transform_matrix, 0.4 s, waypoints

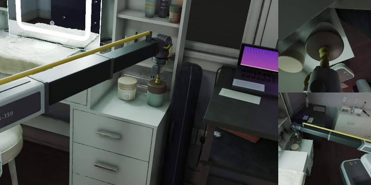R 551 947 114, 0 0 -100, 86 -51 0, 40. Camera 541 -624 811, -4 90 -44, 99 9 9
matrix: 0.506 0.863 -0.001 0.551 0.863 -0.506 0.001 0.947 0.000 -0.001 -1.000 0.114; gripper: 0.040

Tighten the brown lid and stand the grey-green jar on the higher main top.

matrix: -0.103 0.995 -0.002 0.551 0.995 0.103 0.000 0.947 0.001 -0.001 -1.000 0.110; gripper: 0.000
